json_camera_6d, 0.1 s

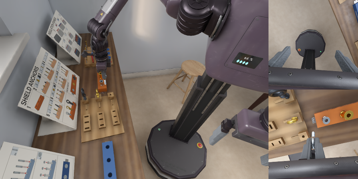R -176 -80 827, -5 67 74, -5 -75 67, 7. L 258 148 347, -5 66 75, -92 -32 23, 110. Base. Camera 730, 5 -66 -75
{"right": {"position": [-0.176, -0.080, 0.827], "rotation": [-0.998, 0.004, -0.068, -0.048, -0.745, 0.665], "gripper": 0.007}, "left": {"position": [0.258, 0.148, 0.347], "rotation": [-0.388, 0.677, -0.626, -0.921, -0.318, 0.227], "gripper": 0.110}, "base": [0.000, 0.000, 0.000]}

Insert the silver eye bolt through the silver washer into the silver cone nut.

{"right": {"position": [-0.185, -0.088, 0.834], "rotation": [-0.926, 0.247, -0.285, -0.374, -0.702, 0.606], "gripper": 0.000}, "left": {"position": [0.258, 0.149, 0.347], "rotation": [-0.388, 0.676, -0.626, -0.921, -0.319, 0.226], "gripper": 0.110}, "base": [0.000, 0.000, 0.000]}
